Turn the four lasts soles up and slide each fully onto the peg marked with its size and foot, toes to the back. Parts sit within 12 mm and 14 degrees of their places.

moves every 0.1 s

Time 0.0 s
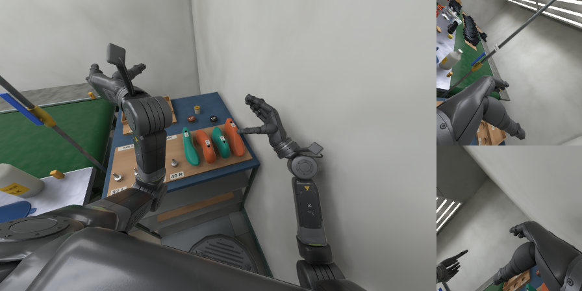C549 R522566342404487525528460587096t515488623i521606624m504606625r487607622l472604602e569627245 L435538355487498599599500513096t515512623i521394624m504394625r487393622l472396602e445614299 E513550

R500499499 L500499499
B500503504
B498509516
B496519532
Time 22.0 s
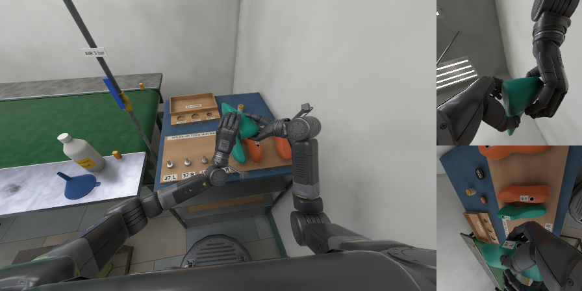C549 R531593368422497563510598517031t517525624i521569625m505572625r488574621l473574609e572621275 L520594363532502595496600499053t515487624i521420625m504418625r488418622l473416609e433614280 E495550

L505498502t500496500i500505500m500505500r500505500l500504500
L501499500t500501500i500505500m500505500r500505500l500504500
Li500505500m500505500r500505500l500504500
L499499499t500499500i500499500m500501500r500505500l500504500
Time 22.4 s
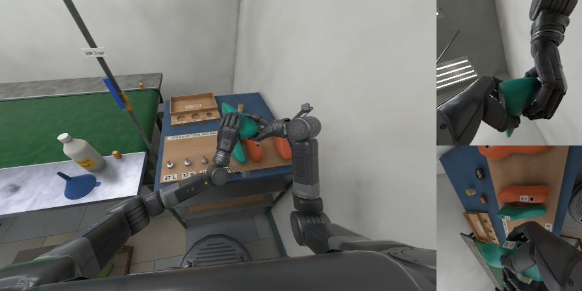C549 R531593368422497563510598517030t517525624i521569625m505572625r488574621l473574609e572621275 L521593364532502595496600499049t515488624i521424625m504424626r488424622l473421609e435613281 E495550

Lt501485498i500504499m500502499r500504500l500505500
Lt502473495i500511498m500504498
Lt502466492i500517497m500508498r500505499
Lt502468492m500509498
Lt502467492i499519496m500511498r500506499l500502500
hold
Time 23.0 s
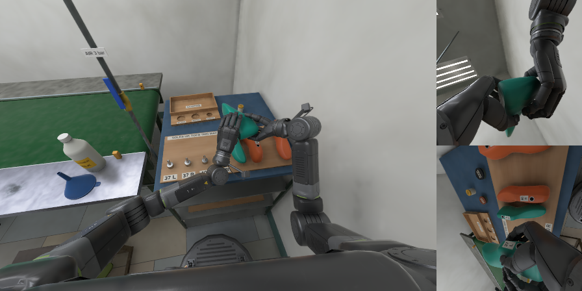C549 R531593368422497563510598517030t517525624i521569625m505572625r488574621l473574609e572621275 L521594364532502595496600499044t515484624i521425625m504424625r487426622l473427609e435613281 E495550

R499499499500500500500t499515496i500492498m500496499r500498500l501499500
Rt501500500i500500501m500499500r500499500l499500500
R500498499t500499500i500501500m500501500r500501500l500501500
R501498499t500499500i500501500m500502500r500502500l500502500
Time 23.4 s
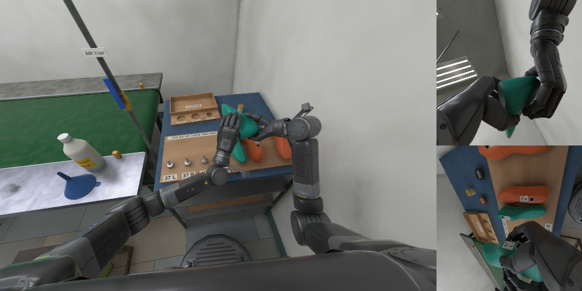C549 R531593368422498563510598517034t518523624i521571625m505573625r488575622l473575609e572621275 L521594364532502595496600499044t516484624i521425625m504425625r487427622l473428609e435613281 E495550

Rt500499500i500502500m500502500r500503500l500503500
R501499500t500497500i500502500m500502500r500503500l500503500
R503499500t499490500i500509500m500508500r500508500l500506500 L498497498
R505499499t498488500i500513500m500510500r500509500l500507500 L497497498
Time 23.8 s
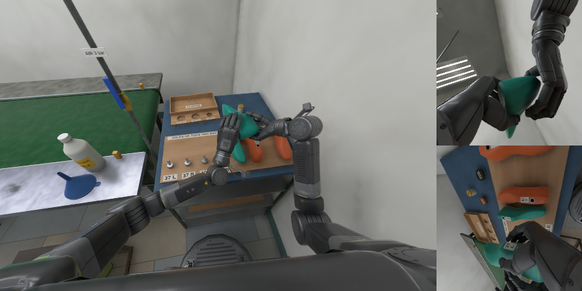C549 R533593368422497563510598517047t517517624i521578625m504580625r488581622l473581609e572621276 L521594364532503595496600499044t516485624i521425625m504425625r487427622l473428609e435613281 E495550

R510499499i500509500m500507500r500506500 L495497498500500501500
R517499500i500503500m500502500r500501500l500504500 L492498497500500502500t500466491m501509498r501505499
R520500501501500498500 L487498497499500505500
R518502501502500495500 L484497497498500508500
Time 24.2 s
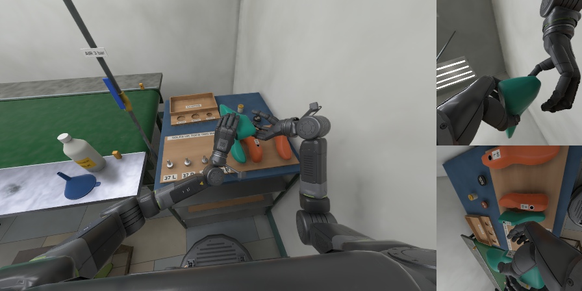C549 R539593369422498562512598518058t516511624i521584625m504584625r488584622l473586609e576621275 L518594363532506595491600497044t516485624i521425625m504425626r487428622l473428609e431613280 E495550

R509506502504501491500 L481497498497500511500
R499509503506502487500 L479498498496500514500
R490511504507502483500 L477499499495500517500e468492496
R487512506508502481500 L476499499495500519500e468489497
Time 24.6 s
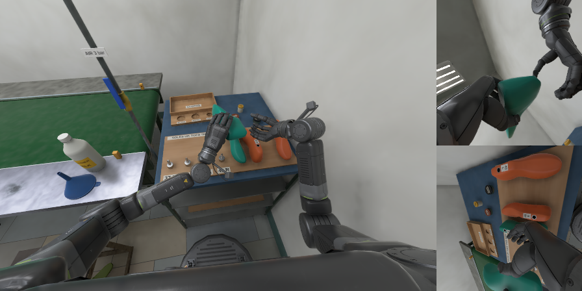C549 R540597371423506564527593524058t516511624i521584625m504584625r488584622l473586609e578621274 L510594363530517594473596491044t516485624i521425625m504425626r487428622l473428609e420611277 E495550

R486512507508503481500 L476500499495501519500e468486498
R487512507507504481500 L476502498495501519500e467482499
R488511506506504481500 L475503498496501519500e465476503
R489510507505504480500 L474504497495502519500e464469505
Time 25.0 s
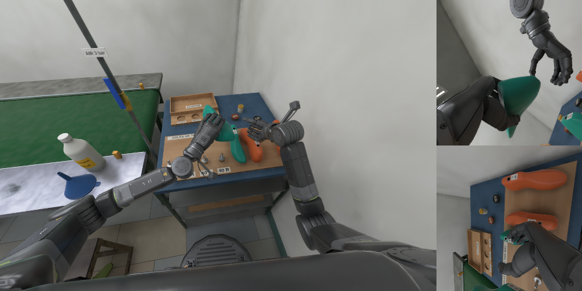C549 R535604374431521569555577531058t516511624i521584625m504584625r488584622l473586609e577621274 L500597363524532592446583485044t516484624i521425625m504425626r487428622l473428609e407604277 E495550

R489509507505505480500 L473506497495502519500t499466491m500509497e464464506
R490508507505505480500 L471506497495502519500
R490508507504505480500 L470507497495502519500
R492506507503505481500 L470506496495502519500
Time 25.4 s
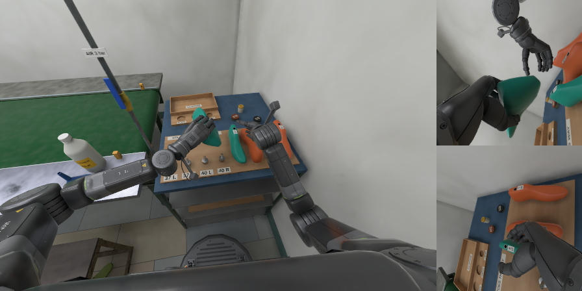C549 R531608378444534575576557531058t516511624i521584625m504584625r488584622l473586609e573620277 L488601362516545588426564481044t516484624i521425625m504425626r487428622l473428609e393590279 E495550

R492506506502506480500e489496514 L468506495495502520500
R492505505502506480500e489495515 L466506495495503520500
R492504505501506480500e488494515 L465506495495503519500
R492503505500506481500e486493515 L464506495495503519500
